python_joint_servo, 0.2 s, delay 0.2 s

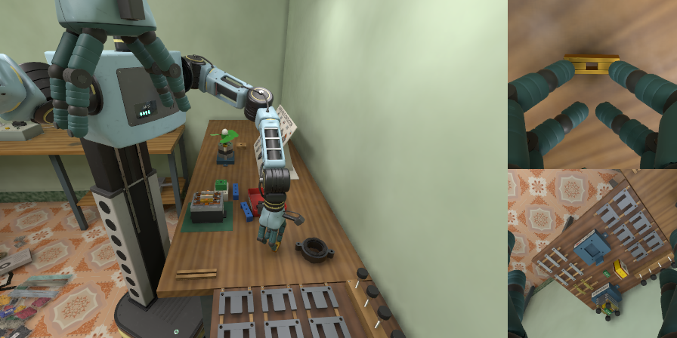R joints 135 61 -99 100 -62 115 144, 401 -299 506, 0 0 -100, 18 98 0, 112, tips 19 -66 131, 19 66 131, -19 66 132, -19 -66 131. L joints 74 7 -110 64 -96 63 -31, 495 18 36, 1 -1 -100, -4 -100 1, 24, tips 19 20 130, 19 -21 131, -19 -11 128, -19 11 128. Torso joints 791. Base. Camera 659 -496 582, -36 80 -48, 90 43 3
right.servo_j([2.356, 1.073, -1.734, 1.748, -1.090, 2.013, 2.507])
right.gripper.move(0.112)
right.move_thumb(0.019, -0.066, 0.131)
right.move_index(0.019, 0.066, 0.131)
right.move_middle(-0.019, 0.066, 0.132)
right.move_ring(-0.019, -0.066, 0.131)
left.servo_j([1.294, 0.123, -1.920, 1.111, -1.671, 1.098, -0.549])
left.gripper.move(0.024)
left.move_thumb(0.019, 0.020, 0.130)
left.move_index(0.019, -0.021, 0.131)
left.move_middle(-0.019, -0.011, 0.128)
left.move_ring(-0.019, 0.011, 0.128)
torso.move(0.791)
base.move(0.000, 0.000, 0.000)

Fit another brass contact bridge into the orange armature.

right.move_thumb(0.019, -0.066, 0.132)
right.move_ring(-0.019, -0.065, 0.131)
left.servo_j([1.354, 0.161, -1.899, 1.197, -1.654, 1.147, -0.521])
left.gripper.move(0.009)
left.move_thumb(0.019, 0.011, 0.127)
left.move_index(0.019, -0.007, 0.126)
left.move_middle(-0.019, -0.005, 0.126)
left.move_ring(-0.019, 0.005, 0.126)
